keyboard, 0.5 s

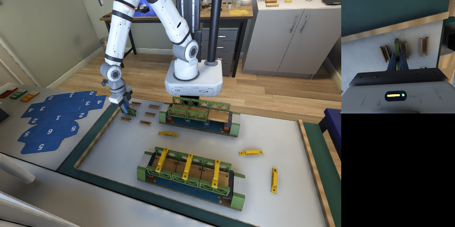R -280 551 584, 0 100 0, 41 0 91, 9. Camera 599, -7 72 70, 100 10 0

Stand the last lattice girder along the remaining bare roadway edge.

> d6 r29 s2 x9
